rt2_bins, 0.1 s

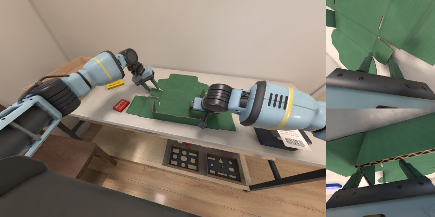R 608 -90 25, 53 1 -85, -2 100 0, 100. L 705 186 35, 15 -48 -86, -16 85 -50, 44. Base. Camera 220 18 429, 65 15 -74, 22 -98 0

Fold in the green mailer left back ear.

0 131 128 124 128 128 128 23 128 123 133 128 128 128 153 128 128 128
